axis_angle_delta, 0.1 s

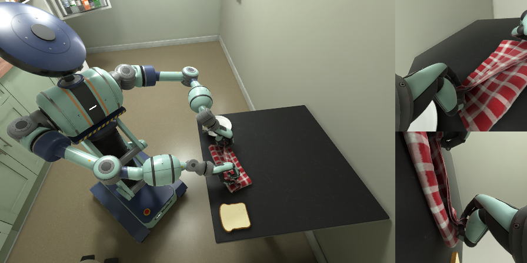R 744 203 42, 75 0 -66, 28 91 32, 0, tips 18 37 106, 20 50 108, 7 45 63, -10 43 56. L 586 355 11, 9 -12 -99, -78 -62 0, 0, tips 18 -37 106, 20 -51 108, 6 -45 63, -10 -43 56. Camera 884 -186 826, -44 50 -75, 78 62 -5

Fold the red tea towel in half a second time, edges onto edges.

right position: 0.0 0.0 0.0; rotation: -0.56 0.79 0.24 0.1; gripper: 0.6; thumb: 0.0 -0.8 0.0; index: -0.2 1.5 -0.1; middle: 0.0 0.0 0.6; ring: 0.0 -0.3 0.6
left gripper: 0.6; thumb: -0.1 0.8 0.0; index: -0.3 -1.4 0.0; middle: 0.0 0.1 0.8; ring: 0.0 0.2 0.7
